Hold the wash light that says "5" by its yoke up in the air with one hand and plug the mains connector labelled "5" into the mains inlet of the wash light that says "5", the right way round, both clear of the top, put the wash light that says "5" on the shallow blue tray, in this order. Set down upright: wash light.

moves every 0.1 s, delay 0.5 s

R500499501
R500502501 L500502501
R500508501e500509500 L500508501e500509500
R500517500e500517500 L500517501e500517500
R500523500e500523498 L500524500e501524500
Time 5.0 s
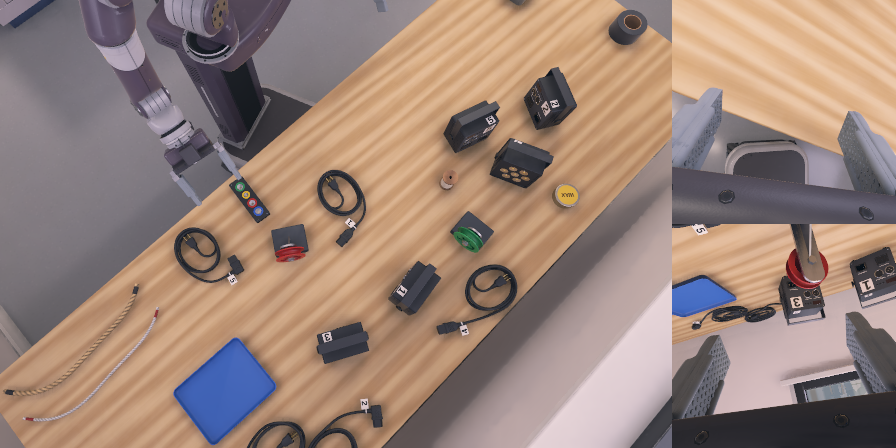C575 R432739334547563438583492556094e411636386 L535754473533582454445477420094e503639502

R500524500e499525497 L500525500e502525500
R500524501e500524499 L500524501e501524500
R500522501e500523500 L500522501e500523500
R500520501e501521501 L500520501e499521500
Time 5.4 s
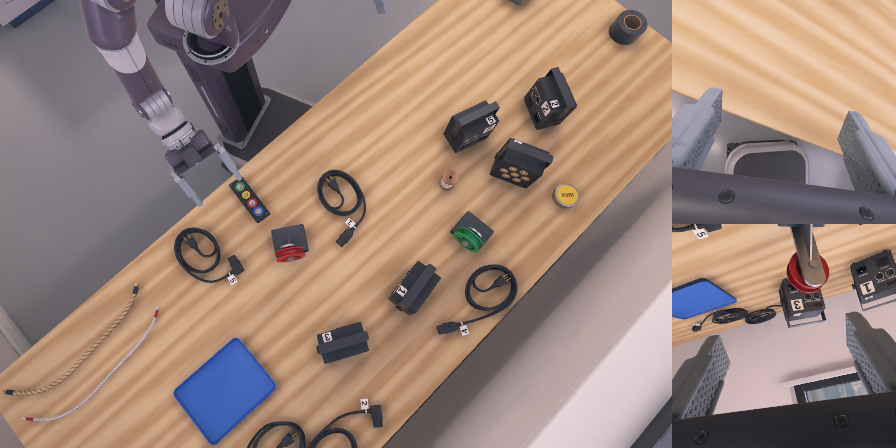C575 R432743334547563439583492556094e411640385 L535759473533582454445477420094e503643502

R500515501e502517504 L500516500e496517500
R500508500e502509504 L500508501e495509500
Le498503500
R500499501
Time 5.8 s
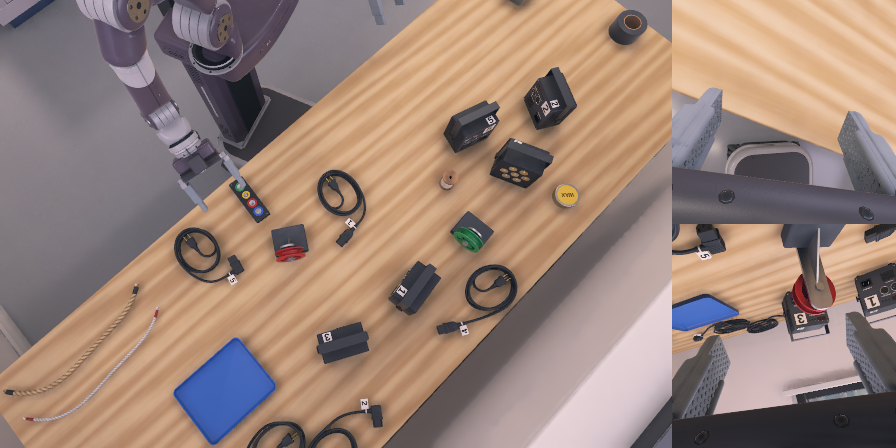C575 R432753334547563439583492556094e410650385 L535769473533582454445477420094e504654502

L500500500
hold
L501500499499500500492
R506499503495493502500 L508499491494498502500
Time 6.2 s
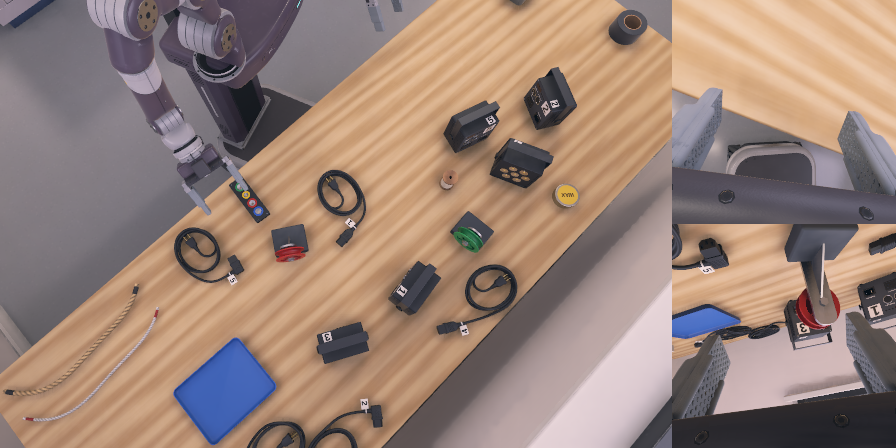C575 R433758333547563438583492556094e411655386 L535774473533582454445477420094e502658502

R513497507489485504497 L518498480488496504487
R520496510484477507500 L529497468481493507500
R526495513480471509497 L537496459474491509487
R528495515477468509500 L540495454471491510500
R528495516476467508500 L540494455471491509487
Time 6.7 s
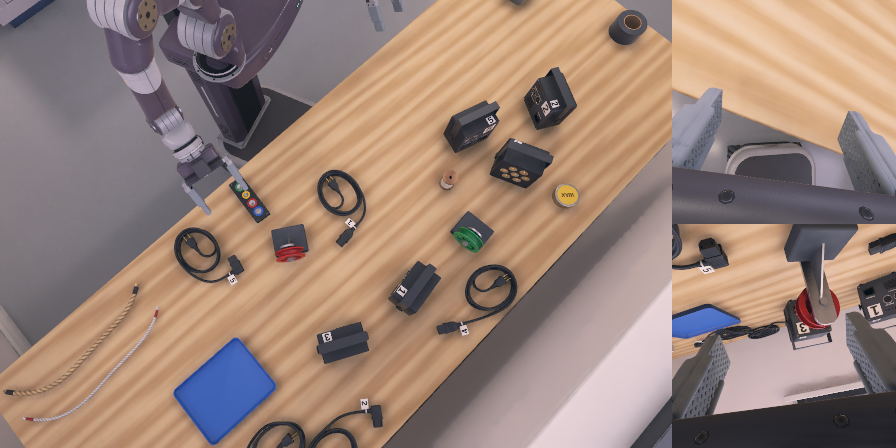C575 R433758334547563438583492556094e411655386 L535774473533582453445476420086e503658502

R527495516476467506500 L540493456471490509500
R527495516475468505496 L541492456471490509487
R526495517475469504500 L541492457471490509500
R526495518474469504500 L541492457471490509487
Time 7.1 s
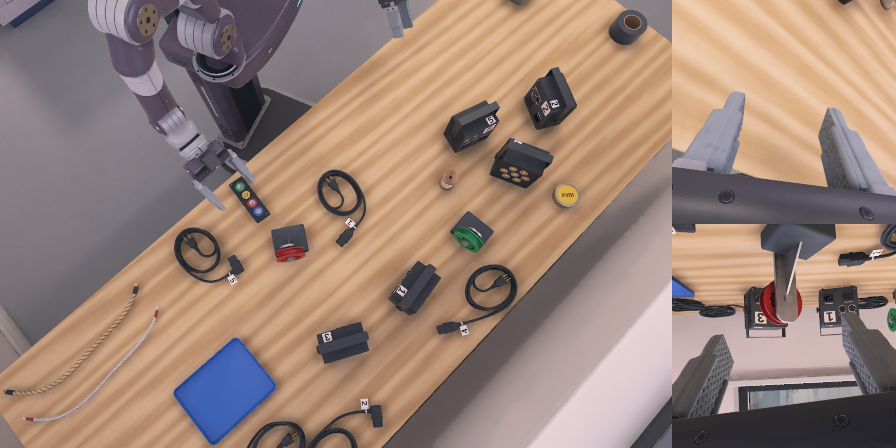C575 R440756338561555443561515578088e411658385 L547772460531571436457451424060e514664500

R526495518474469502500 L541492458471489509500
R526495518474469501496 L541492460472489509493
R525495518474470499500 L534493467476491507500
R524496519474470498500 L525494476481493505500
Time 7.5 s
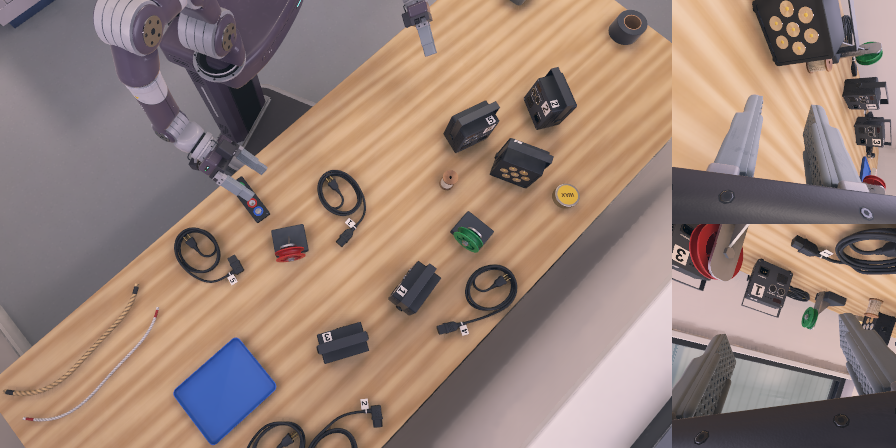C575 R454754345581544461511554583084e411663382 L567770438533541415478416451034e528683492

R523496520474470497500 L514496488489495503500
R523496520475470496495 L505498497
R523496520475470494500 L501498501499499500500
R523496519475470492500
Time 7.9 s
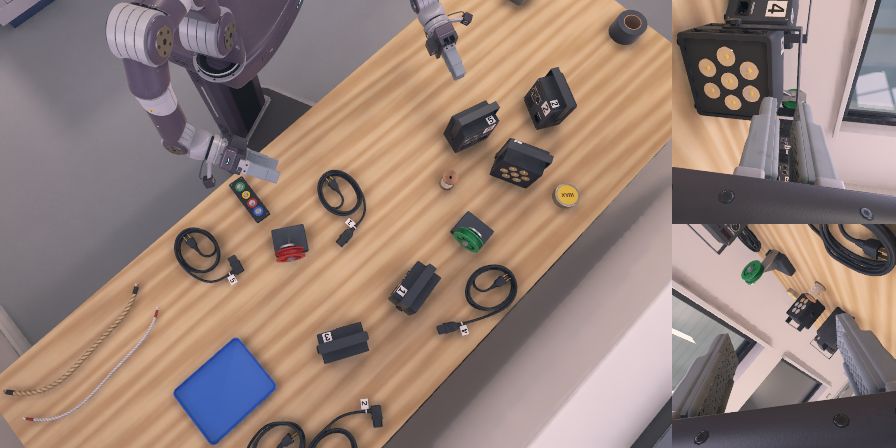C575 R464753351591537483479579558080e415665379 L582767422541514410494402483014e533697484

R523496519476470491500
R522496518477470490496
R522496519477470489500
R521497519478471488500
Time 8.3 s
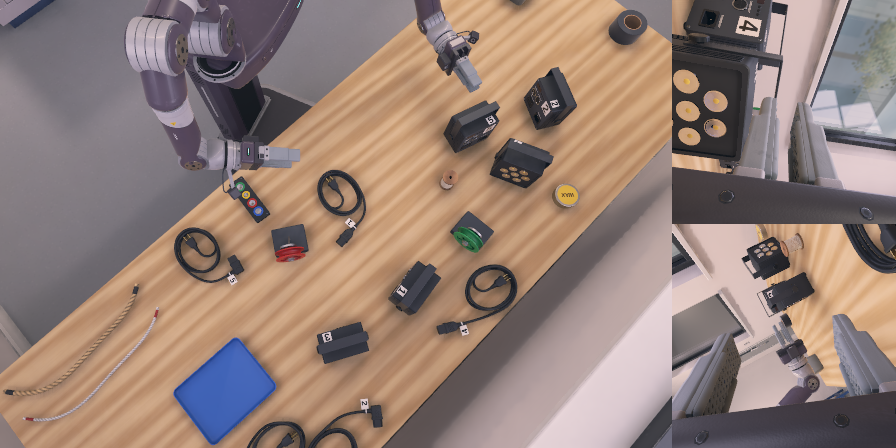C575 R475752359594533511466593512075e421668376 L590766415546500411500400500014e534705479

R521497518480470487500
R521497518481470486495
R521497517482470485500
R520497517483470484500
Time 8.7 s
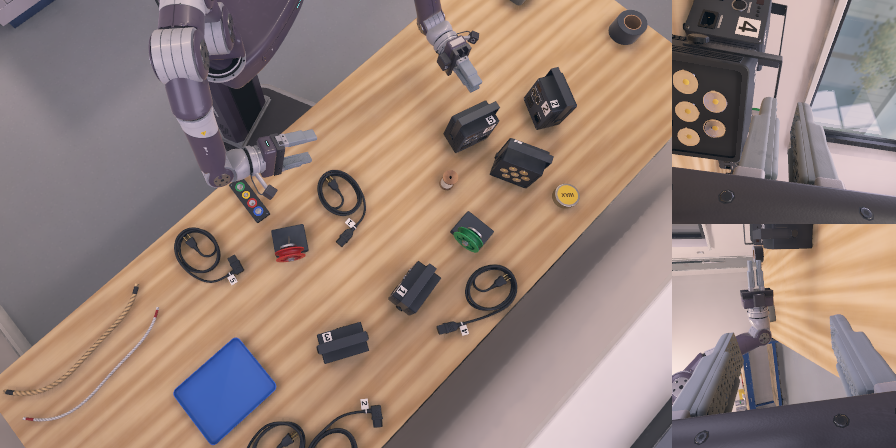C575 R485750367586531541484592465071e431671373 L590766415546500411500400500014e534705479

R520497517485470483500
R520497517486469482497 L499499501
R516497514489474485500
R512498511493481489500
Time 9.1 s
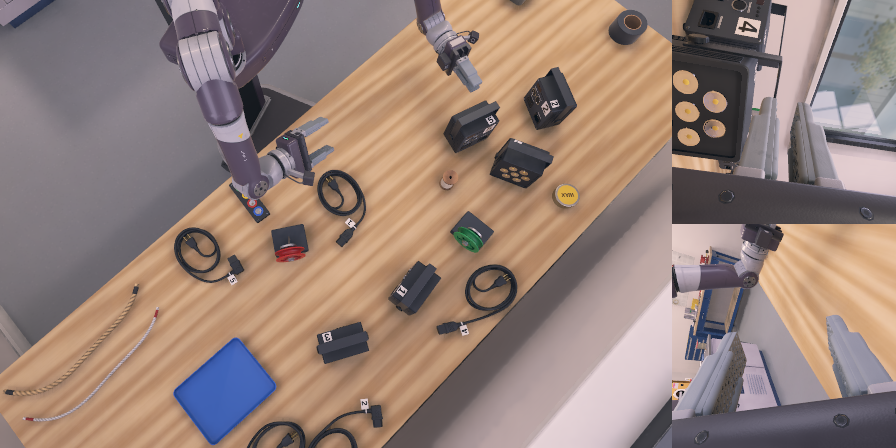C575 R495749376564533569528574439066e445675372 L590766415546500411500400500014e534705479

R510498508495485491500
R510499508495485491500
R510498508495484491500
R510498508496484491496
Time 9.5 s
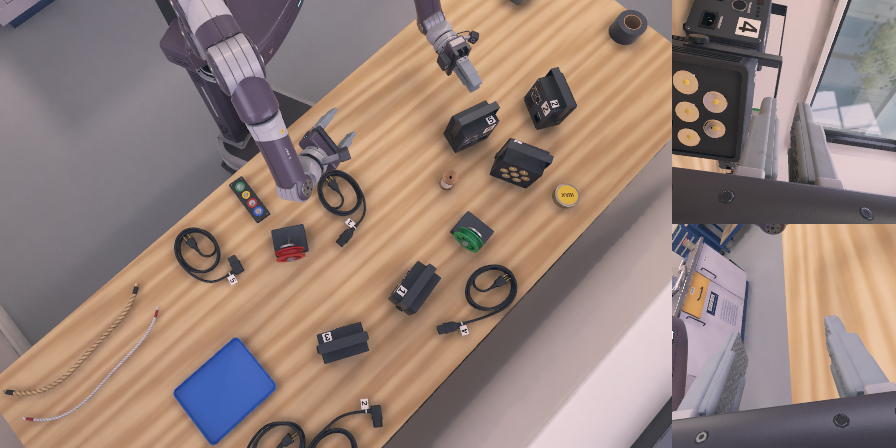C575 R504748383537538585570549448063e457678373 L590766415546500411500400500014e534705479

R509498508497485491500
R509499508497485491500
R506499505498490494500
R502499503499496497500
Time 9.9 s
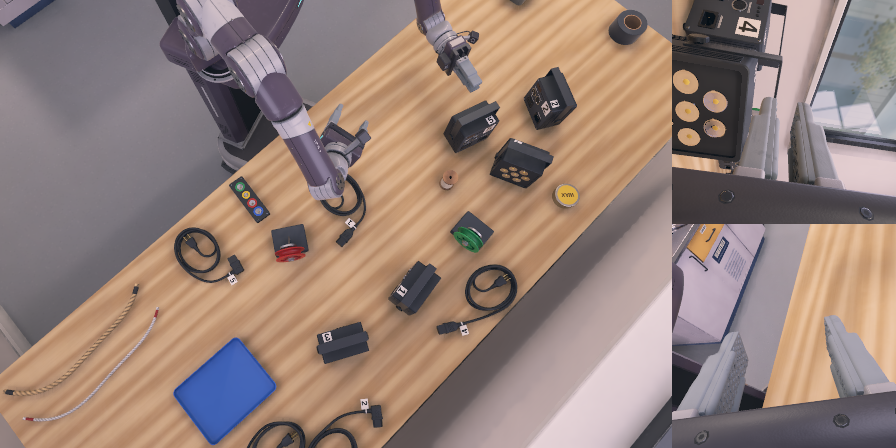C575 R509748386520541589587534464063e464681375 L590766415546500411500400500014e534705479

R499499501
hold
hold
hold
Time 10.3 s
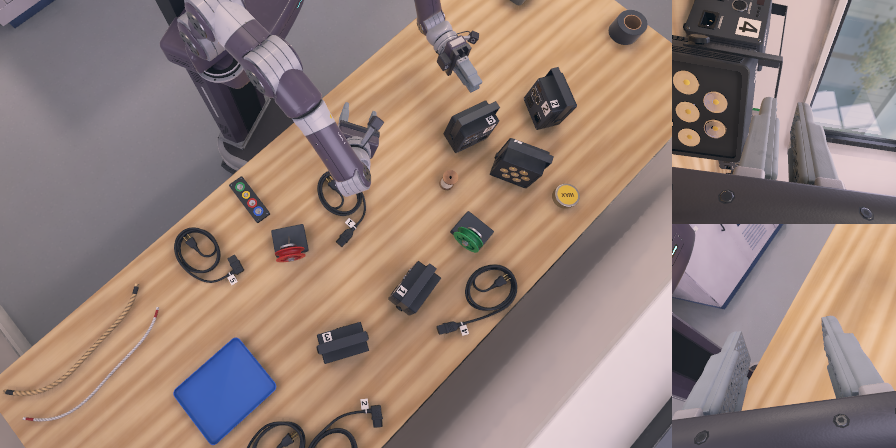C575 R514748389505544590597521485059e470684376 L590766415546500411500400500014e534705479

hold
hold
R498499502 L499498501
hold
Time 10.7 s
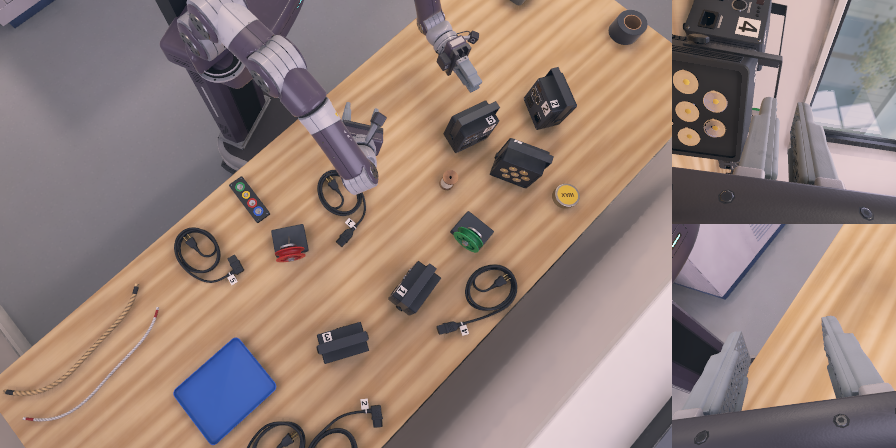C575 R514747389504544590597519486059e470683376 L590766415546500411500400500014e534705479

hold
L499499501
hold
R500498501500499500497
R506498505498489494497
R515498510497477487500
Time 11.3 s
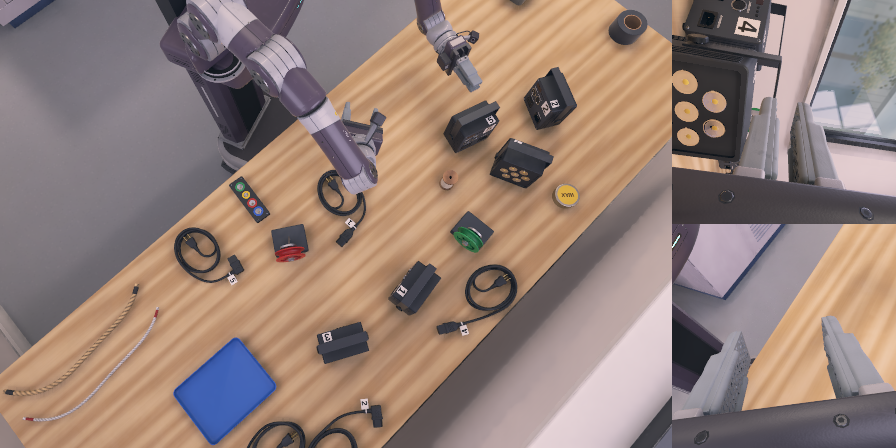C575 R514747390504544590597519486059e470683377 L590766415546500411500400500014e534705479

R517498511497475486500
R513499509497479489500
R506499506498488494500
hold
R499499501500500499500
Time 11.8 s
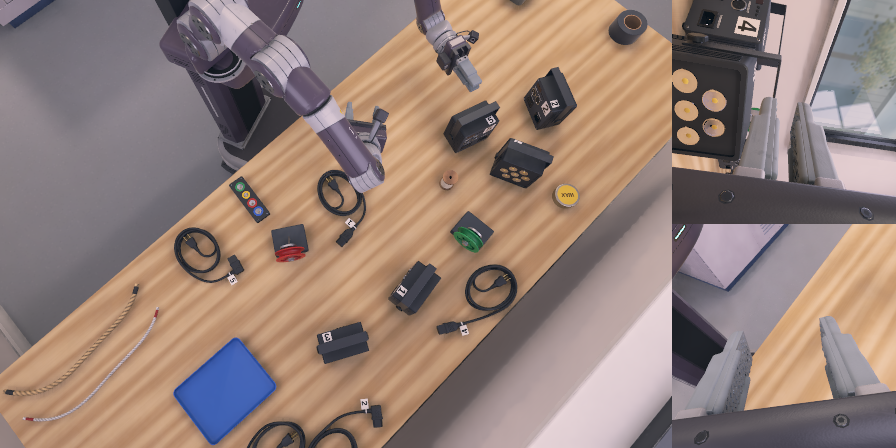C575 R515747391497546589599513497056e472684377 L590766415546500411500400500014e534705479

hold
hold
L503501492500501500500
L507504482500502501500
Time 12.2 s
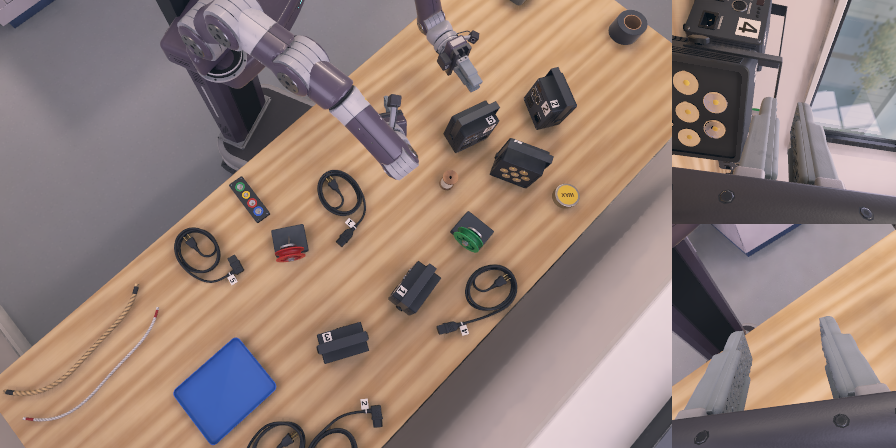C575 R521747394481550584598501522056e481689381 L590766415546500411500400500014e534705479

L510504475
L512502472500501500500
L513500471
L513499472
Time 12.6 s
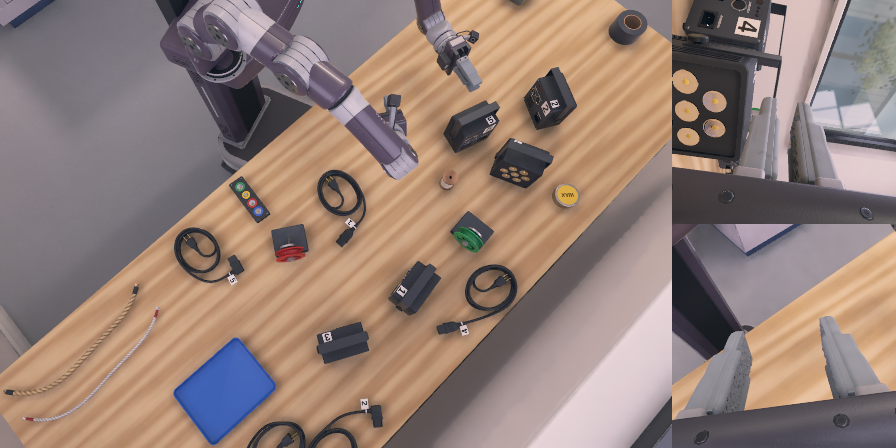C575 R521747394481550584598500522056e481689381 L590766414546500411500400500014e534706478

L512498474
L511498477
L508498482
L506499489
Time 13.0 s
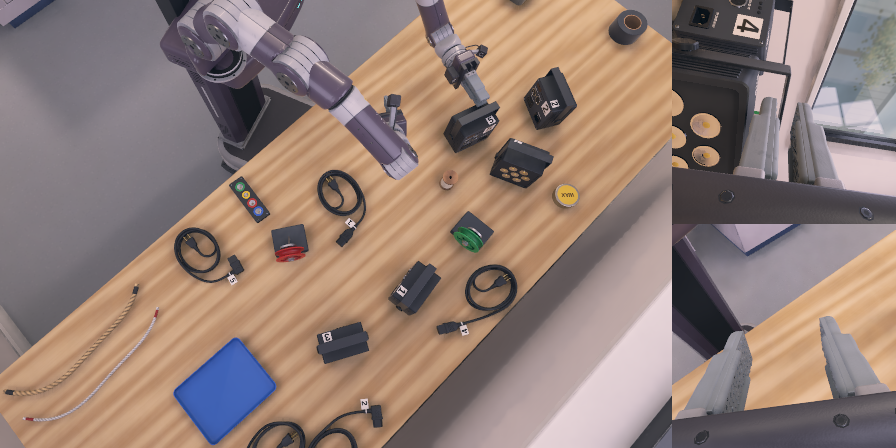C575 R521747394481550584598500522056e481689381 L596768402544500410501400500014e534712473

L503499494
L501498496
hold
L500499500
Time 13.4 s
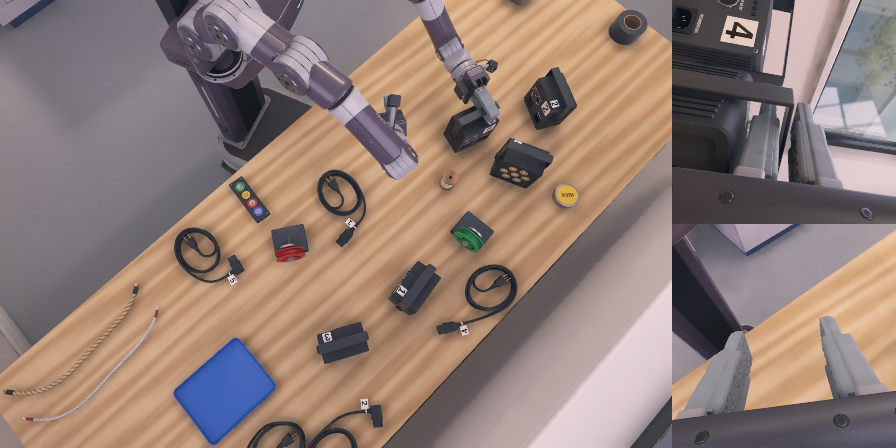C575 R521747394481550585598500522056e481689381 L601768391543500410501400500014e533719469

L500499501499500500486
hold
hold
hold
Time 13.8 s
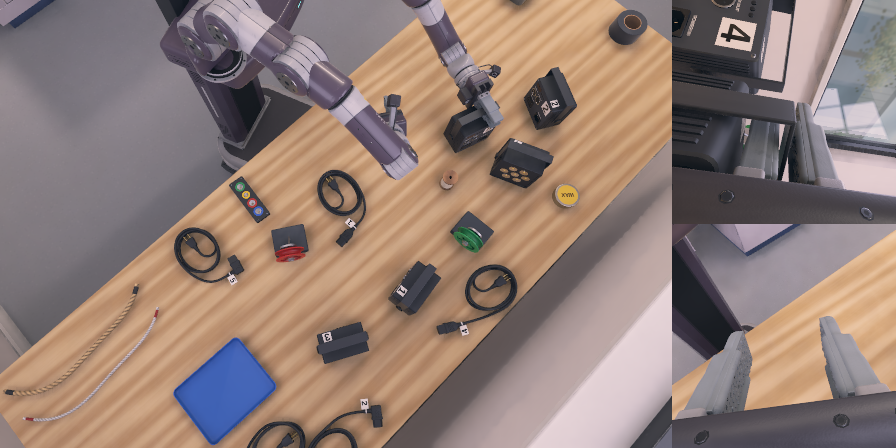C575 R521747394481550585598500522056e481689381 L602768389544500410501400500014e532721468

L499498501500500500500
hold
hold
hold
hold
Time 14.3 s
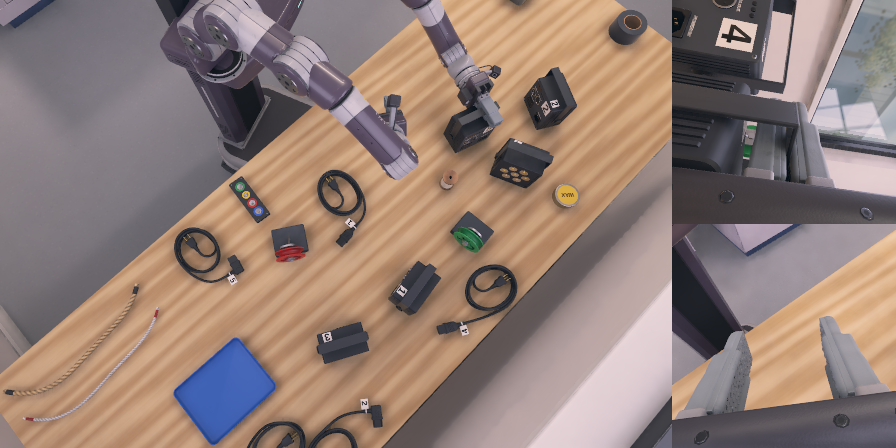C575 R521747394481550585598500522056e481689381 L602768389544500410501400500007e532722468

hold
L499497501
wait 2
L499485501
L499471501
L499458501
L498451501
L499447500
L499447500
L499448500
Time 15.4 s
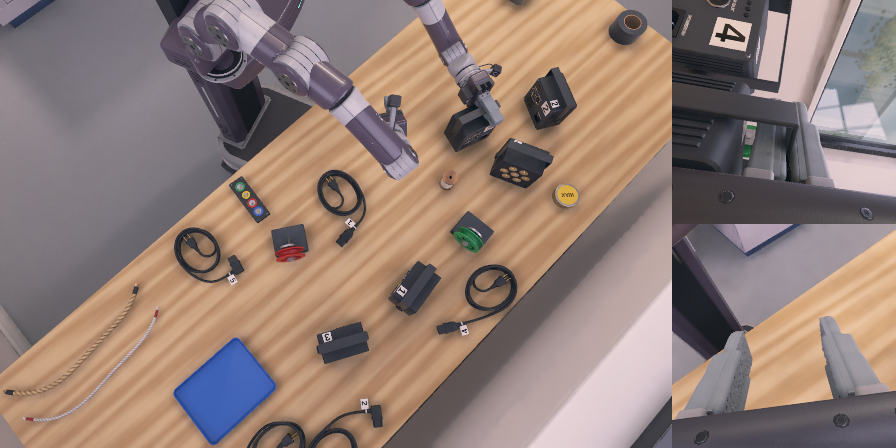C575 R521747394481550585598500522056e481689381 L602763389544500410501400500007e532716468

L499449501
L499457501
L500468501
L499482500
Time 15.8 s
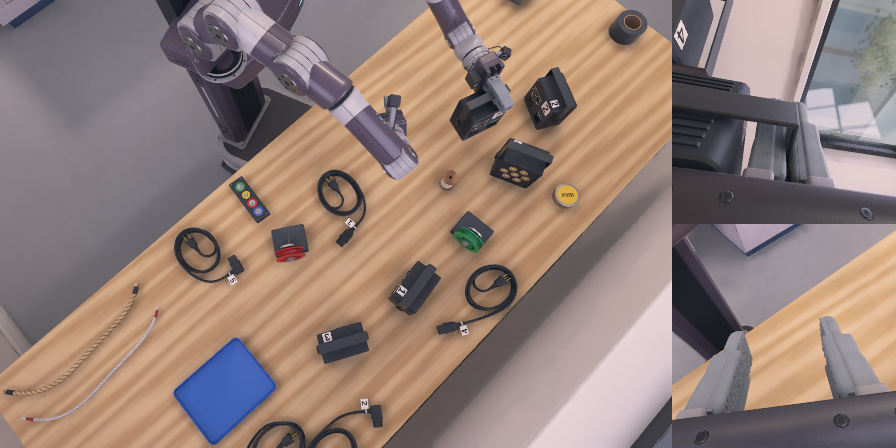C575 R521747394481550585598500522056e480689381 L602743389544500410501400500007e531698469

hold
hold
hold
hold
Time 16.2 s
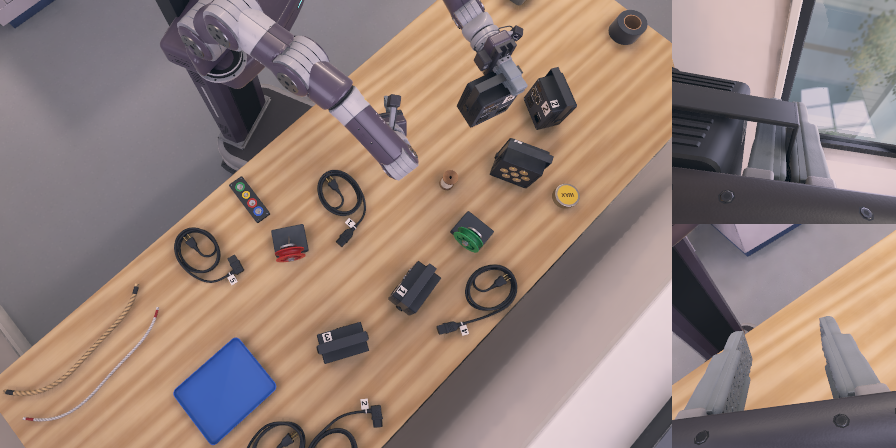C575 R521747394481550585598500522056e481689381 L602727389544500410501400500007e528686471

B499497501
B496492502
L498497500500500501500 B493485504
B491479506
B489473508
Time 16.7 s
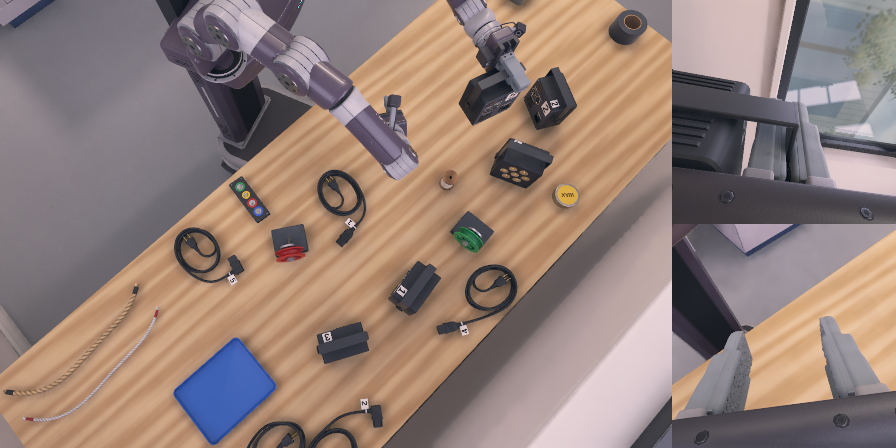C575 R521747394481550585598500522056e480689381 L602725389544500410500400500007e527685471

B486468509
B483463510
B481458512
B480452514
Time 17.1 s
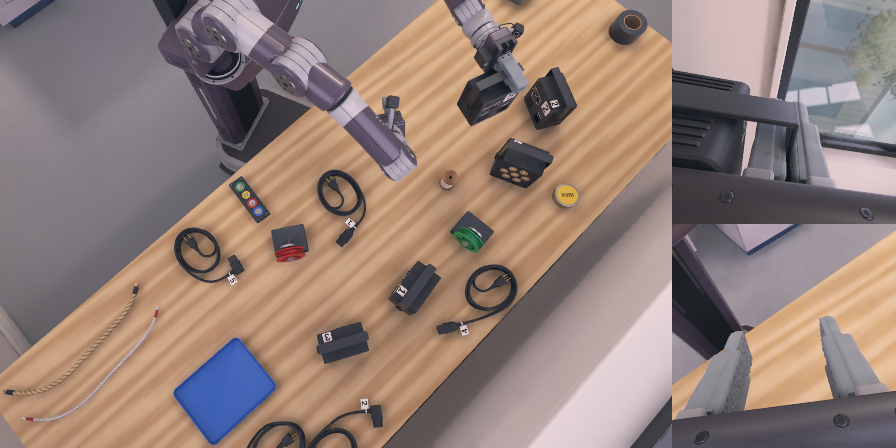C575 R518747392480550584597500523056e477689377 L600725388544500410501400501007e523685468

B478448515
B476445515
B475441516
B474438518
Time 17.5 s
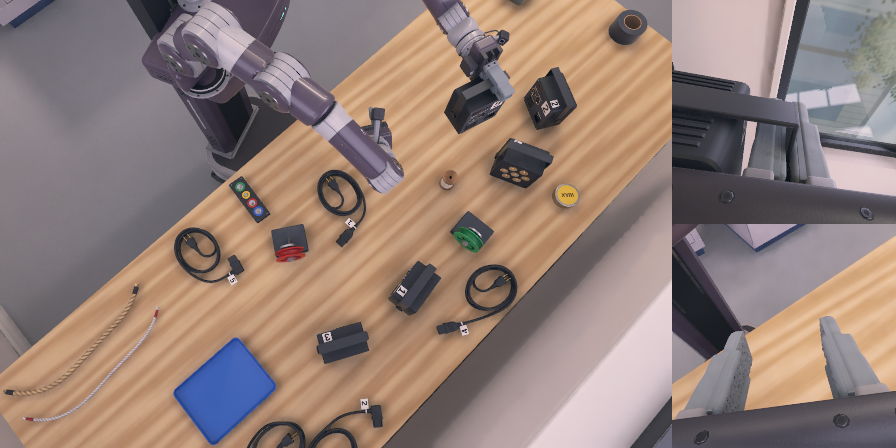C575 R508747384478550584597500525056e467689367 L590725382547500412501400501007e510685459

B472435519
L498498500 B472434518
B471433518
B471433519
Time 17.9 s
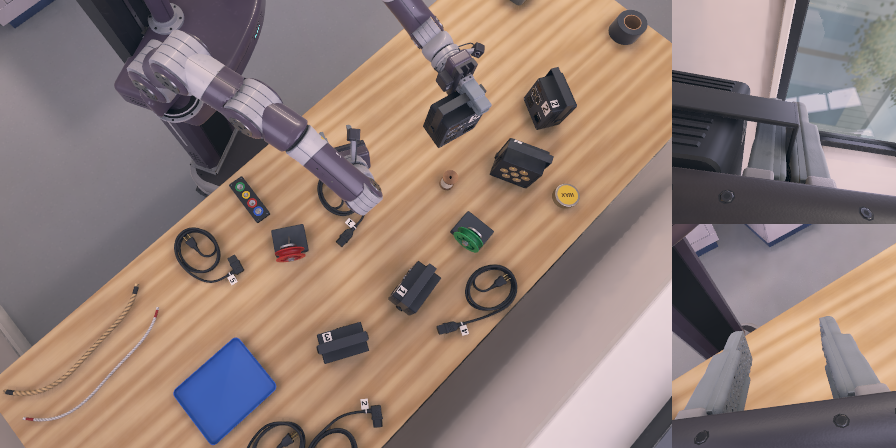C575 R494747370474550583596500530056e453689351 L575725372551500414501400501007e492685445

B471432520
B471432519
B471433519
B473435518
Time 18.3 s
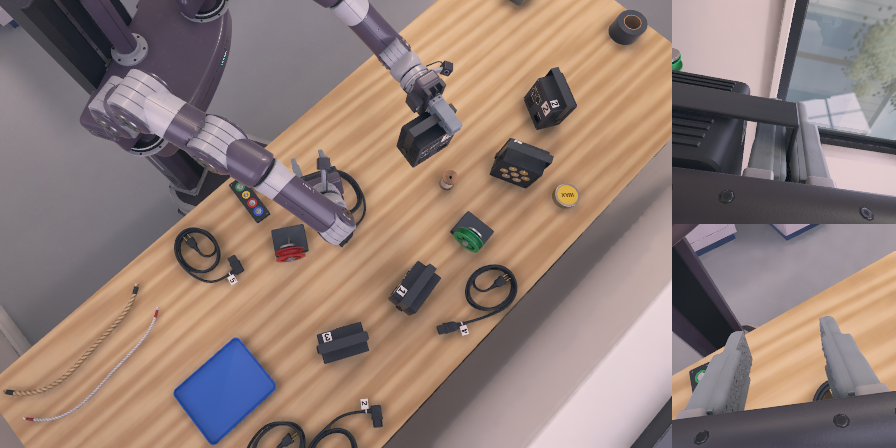C575 R477747353470550581594500535056e437689332 L558725359556500417501400501007e471685428

B473437518
B474439517
B475442516
B477446515
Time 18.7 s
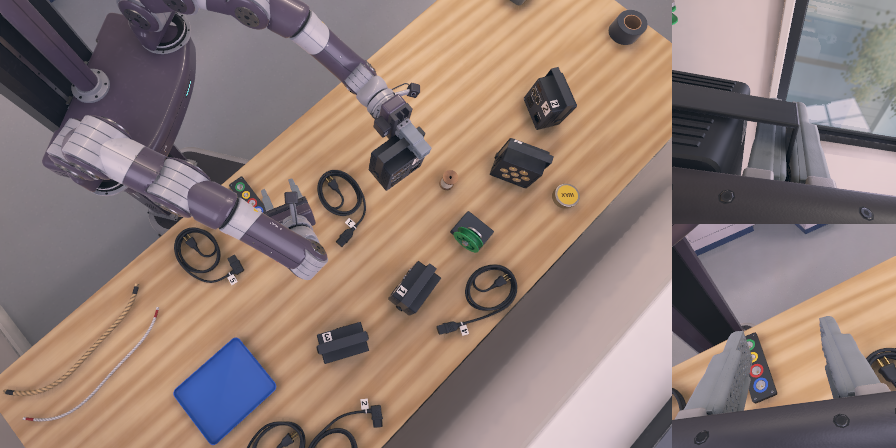C575 R460747334465550579592500540056e422689311 L541725345560500420501400501007e450685408

B479451514
B481455513
B483460511
B485465510
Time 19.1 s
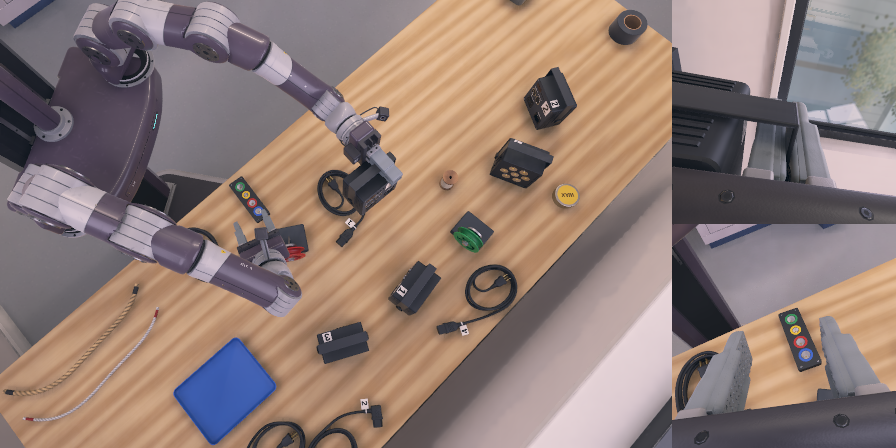C575 R446747316461550577589500545056e409689291 L526725331564500424501400501007e432685390

B487471508
B489476507
B492482505
B495488504
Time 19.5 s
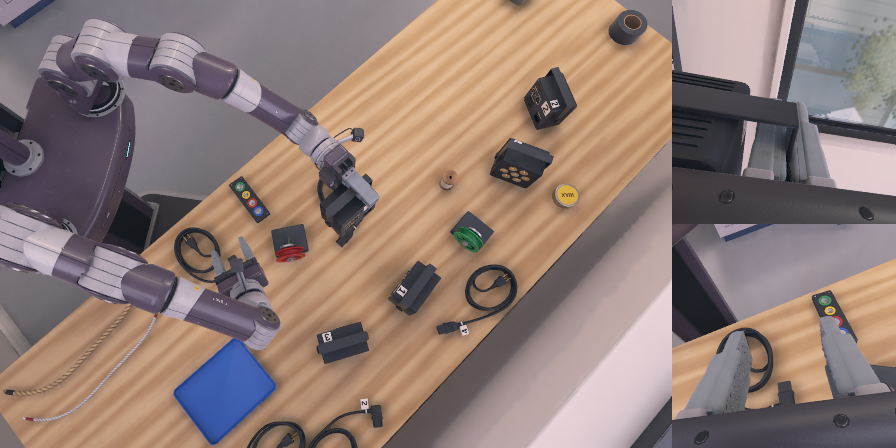C575 R436747301458550576587500549056e400689276 L515725320568500426501400501007e419685375

B498495502
hold
hold
hold
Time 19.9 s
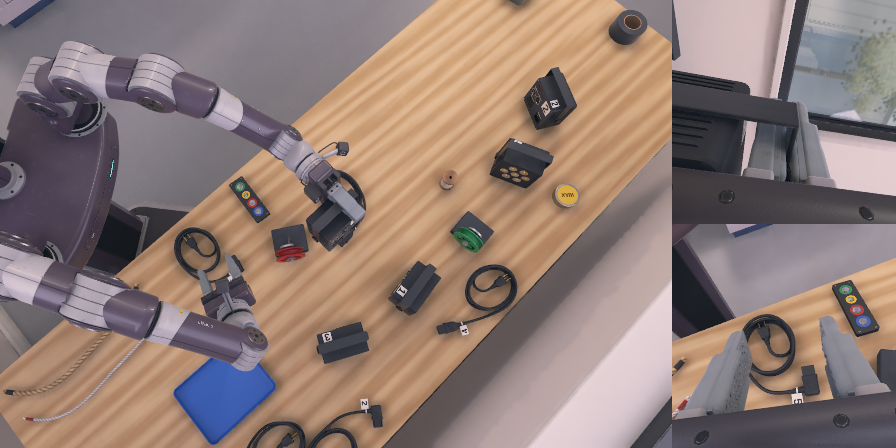C575 R430747292456550575586500551056e396689267 L509725313569500428501400501007e413685367

hold
hold
hold
hold
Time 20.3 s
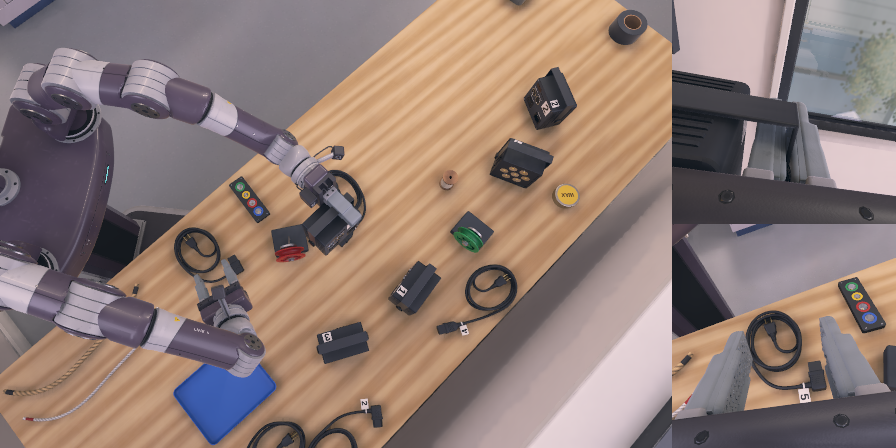C575 R429747291456550574586500551056e395689266 L508725312570500428501400501007e412685366

R500513503 L489496504493502510500
R500529504 L479494507486503520500
R500543505 L470493509481505528500
R501552506 L464494509476505533500
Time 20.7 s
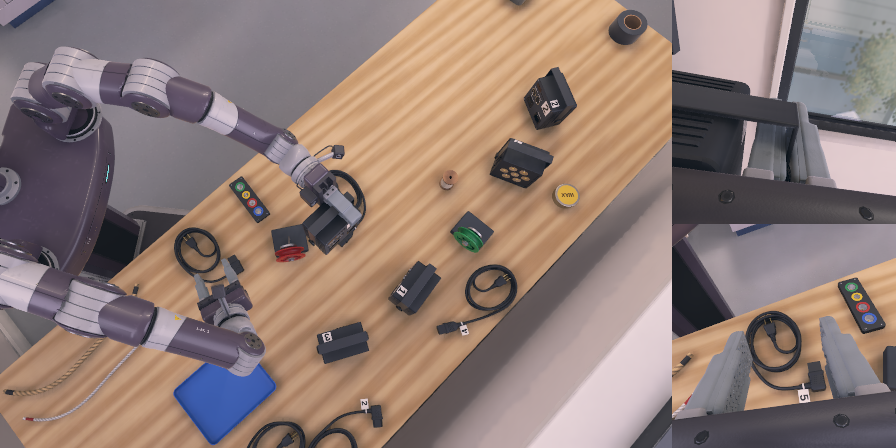C575 R429747291456550574586500551056e395689266 L508725312570500428501400501007e412685366

R502557507 L461498510474505537500
R503556507 L460503510474505538500
R502546506500500499500 L460509510475504539500
R501533505 L460515510475504539500
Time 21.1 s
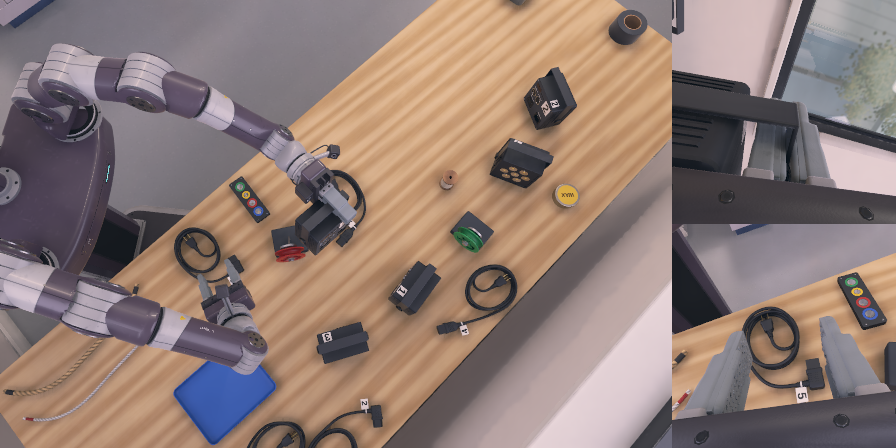C575 R430755292456550574586500551056e398697266 L502724314567504426521403514007e409678369

R499518503499500499500 L459522510475503539500
L459529510476503539500
L458535509476503540500
L459542510476502541500
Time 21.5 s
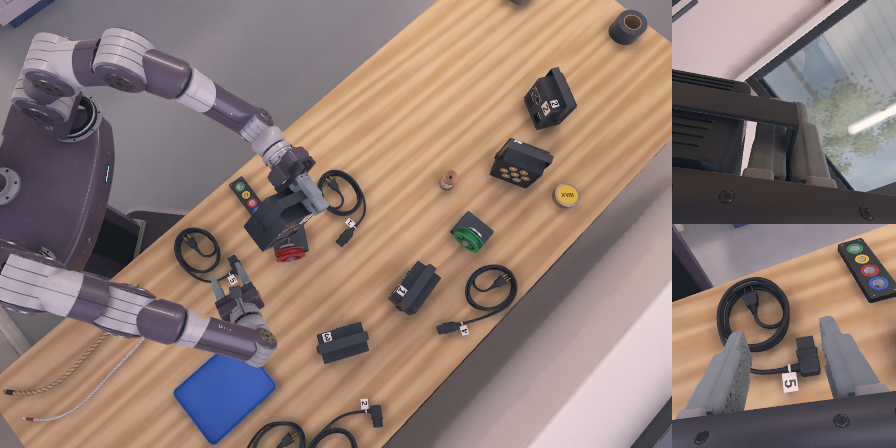C575 R431776294455549574586500552056e401711266 L488724318559508420562433539007e404671372

L459548509476502541500
L460551510476502541500
L460554510476502541500
L463553509477502539500
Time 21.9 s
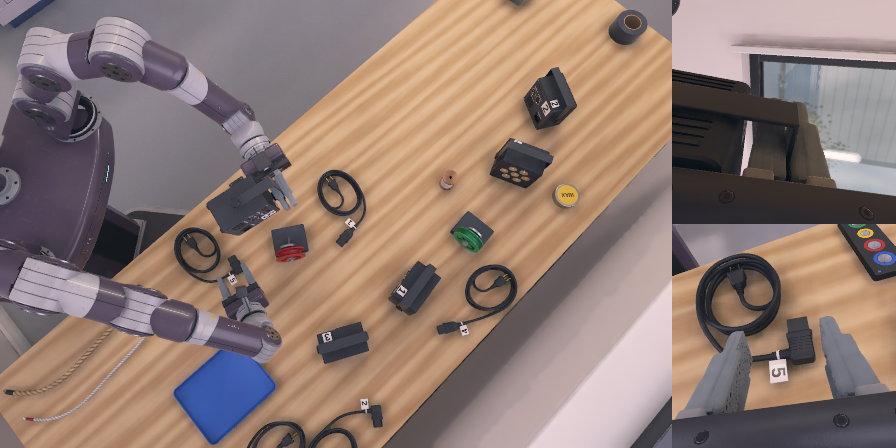C575 R432785295455550574585500552056e402719267 L469735323550509414587502550007e405672377

L469544507482502532500
L477532505488501523500
L487516503494500513500
L495504501
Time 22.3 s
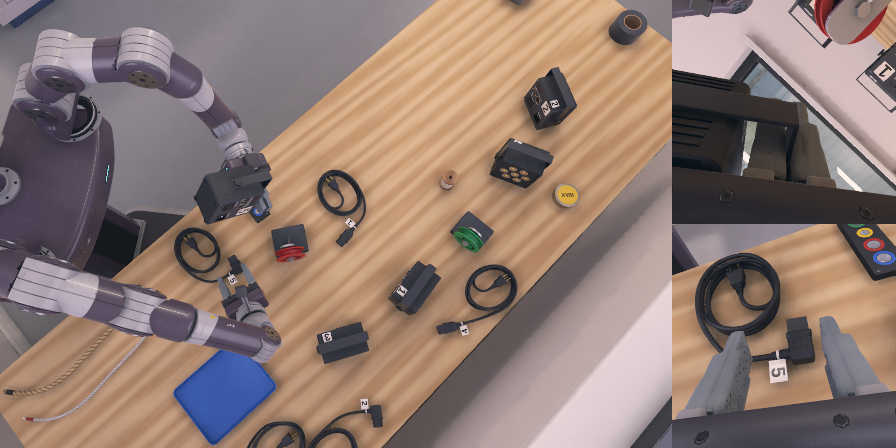C575 R432785295455550574586500552056e402719267 L452755327543504410567566535007e412689381

hold
hold
hold
hold
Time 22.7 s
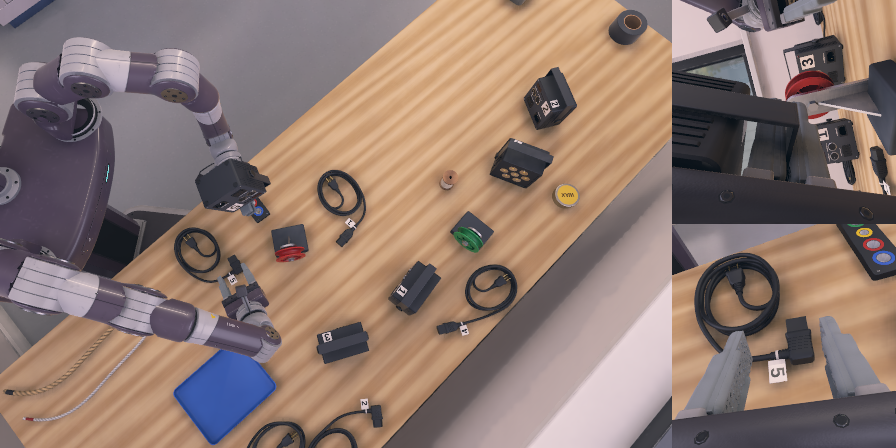C575 R432785295455550574586500552056e402719267 L442772330540499408535593514007e415703384

L499499500
hold
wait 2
R497505510500500500490
R496512519501500500482
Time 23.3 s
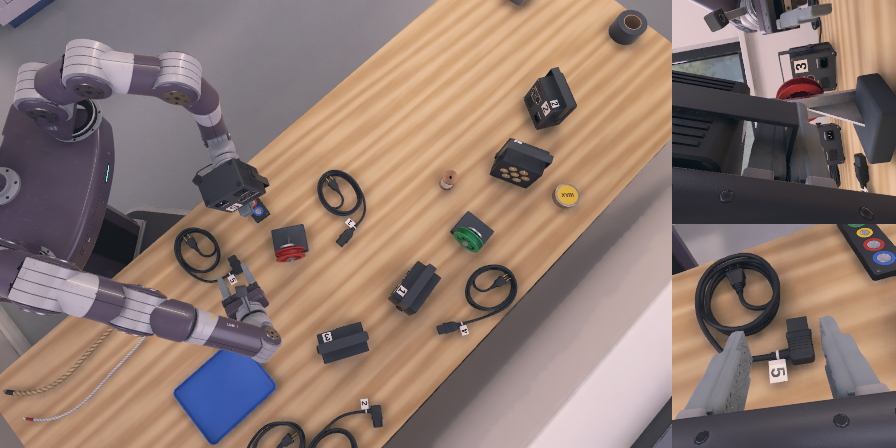C575 R432785295455550574586500552056e402719267 L441773330540499409531594513007e415705384

R496516519
R497517513500500500500
R498513507
R498509502500500500500
hold
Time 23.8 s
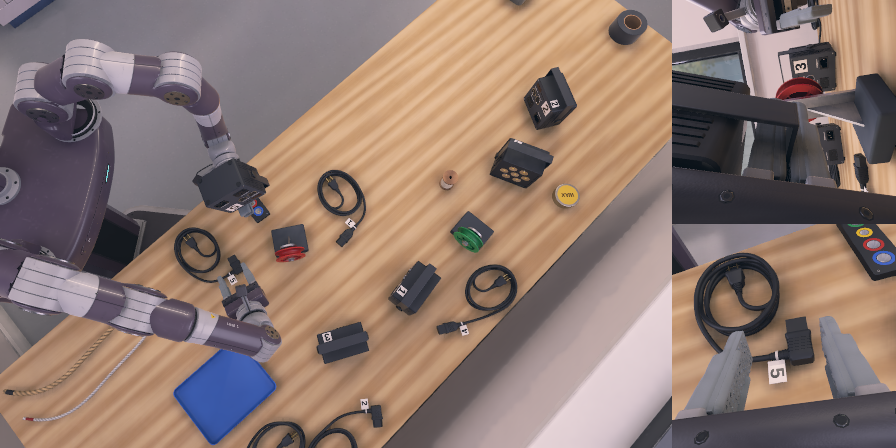C575 R431787298455550574585500552042e402720269 L441773330540499409531594513007e415705384

R499500500500500500497
R499499500
hold
hold
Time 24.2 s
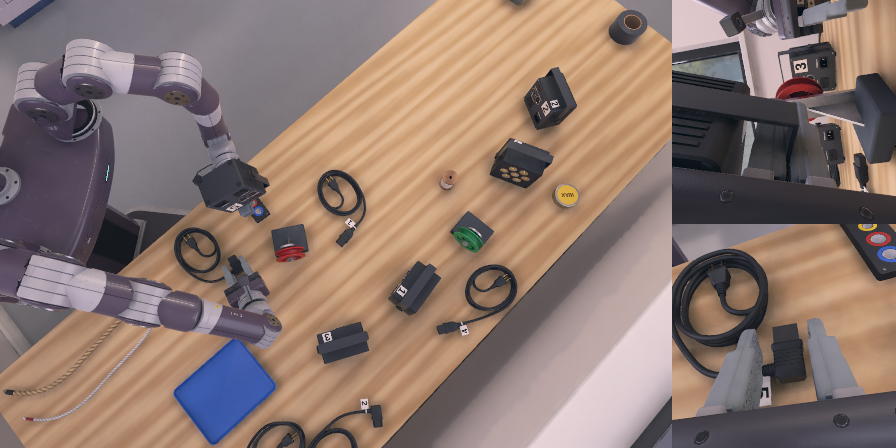C575 R431794303454549574585500552038e403725271 L441773330540499409531594513007e415705384

hold
hold
hold
R499500500
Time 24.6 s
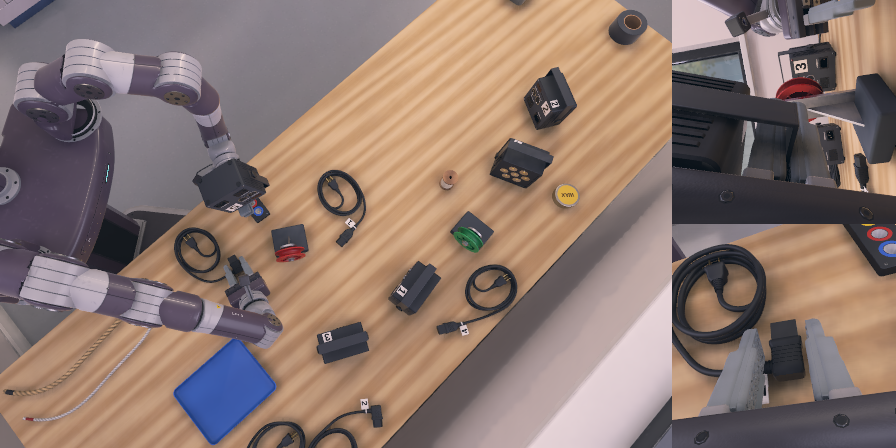C575 R431795303454549574585500552035e403726271 L441773330540499409531594513007e415705384

R499502500
R498504500
R498504501
R499498500
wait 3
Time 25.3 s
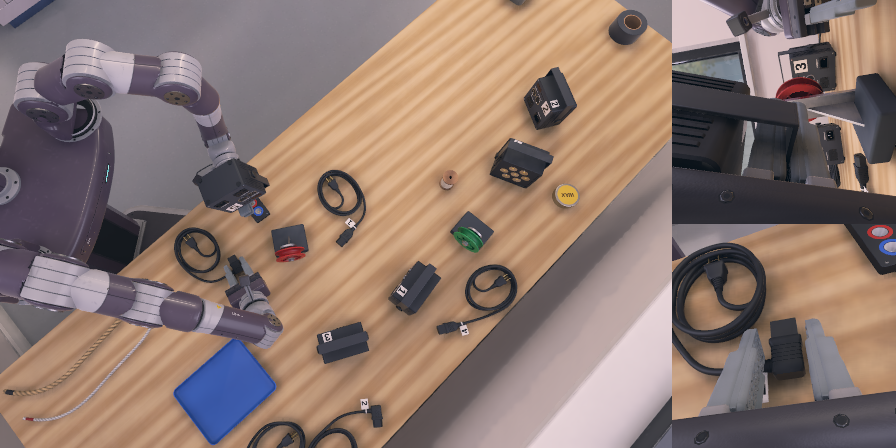C575 R431795303454549574585500552035e403727271 L441773330540499409531594513007e415705384

hold
hold
R498499501500500500465
hold
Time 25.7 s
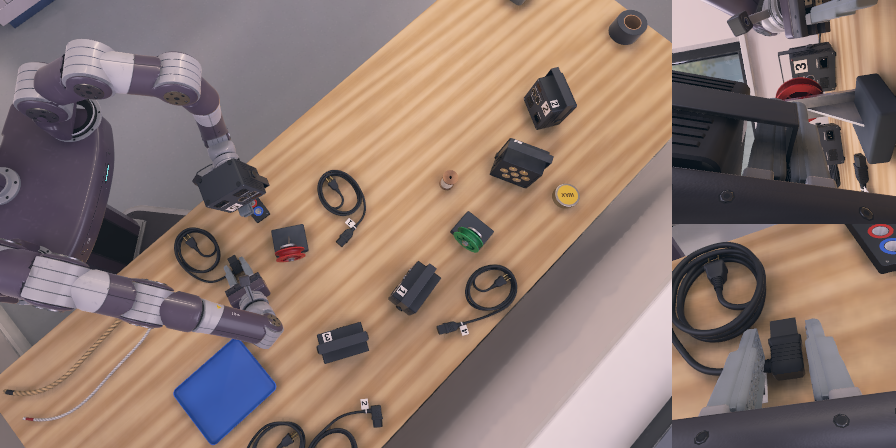C575 R431795303454549574585501552035e403727271 L441773330540499409531594513007e415705384

hold
hold
hold
hold
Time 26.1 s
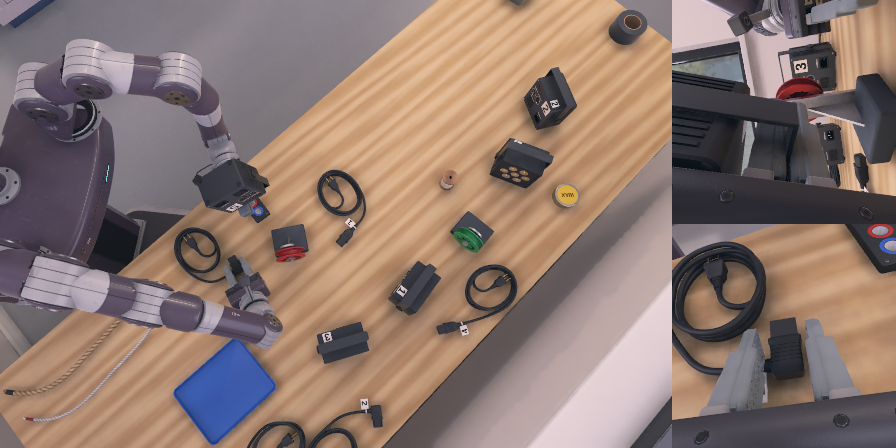C575 R431795303454549574585500552030e403727271 L441773330540499409531594513007e415705384

hold
hold
R499498500
R499493500
R499487500
R499482500
R499480500
R498487500
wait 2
